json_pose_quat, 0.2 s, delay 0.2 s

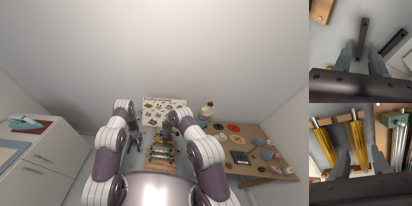R 454 -39 81, 0 1 -100, -100 -2 0, 46. L 414 195 53, 0 0 -100, -34 94 0, 36. Base. Camera 25 9 920, 72 7 -69, 10 -100 0
{"right": {"position": [0.454, -0.039, 0.081], "rotation": [0.003, -0.713, 0.701, 0.002], "gripper": 0.046}, "left": {"position": [0.414, 0.195, 0.053], "rotation": [0.001, 0.173, -0.985, 0.001], "gripper": 0.036}, "base": [0.000, 0.000, 0.000]}

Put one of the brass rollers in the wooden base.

{"right": {"position": [0.454, -0.039, 0.050], "rotation": [0.000, -0.713, 0.701, -0.001]}, "left": {"position": [0.415, 0.195, 0.053]}}
